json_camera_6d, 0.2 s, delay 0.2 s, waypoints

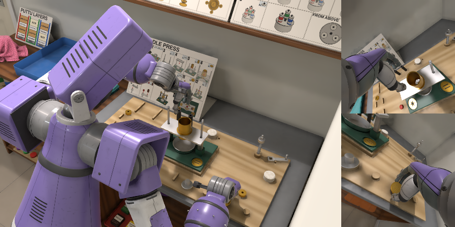R 194 312 1270, 0 75 66, 52 -56 64, 38, tips 15 20 125, 24 72 126, 7 73 125, -10 40 65. L 41 -30 1347, -2 76 65, -54 54 -65, 58, tips 15 -10 124, 24 -83 125, 7 -83 125, -10 -41 62. Base. Camera 1100, 1 -76 -65
{"right": {"position": [0.194, 0.312, 1.270], "rotation": [-0.851, -0.347, 0.393, 0.525, -0.563, 0.638], "gripper": 0.038, "thumb": [0.015, 0.020, 0.125], "index": [0.024, 0.072, 0.126], "middle": [0.007, 0.073, 0.125], "ring": [-0.010, 0.040, 0.065]}, "left": {"position": [0.041, -0.030, 1.347], "rotation": [0.844, 0.357, -0.401, -0.537, 0.540, -0.648], "gripper": 0.058, "thumb": [0.015, -0.010, 0.124], "index": [0.024, -0.083, 0.125], "middle": [0.007, -0.083, 0.125], "ring": [-0.010, -0.041, 0.062]}, "base": [0.000, 0.000, 0.000]}

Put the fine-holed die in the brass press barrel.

{"right": {"position": [0.194, 0.249, 1.216], "rotation": [-0.851, -0.346, 0.394, 0.524, -0.563, 0.638], "gripper": 0.023, "thumb": [0.015, 0.032, 0.122], "index": [0.023, 0.065, 0.124], "middle": [0.007, 0.065, 0.123], "ring": [-0.010, 0.040, 0.061]}, "left": {"position": [-0.027, -0.084, 1.410], "rotation": [0.802, 0.396, -0.448, -0.597, 0.515, -0.614], "gripper": 0.058, "thumb": [0.015, -0.010, 0.124], "index": [0.024, -0.083, 0.125], "middle": [0.007, -0.083, 0.125], "ring": [-0.010, -0.041, 0.066]}, "base": [0.000, 0.000, 0.000]}
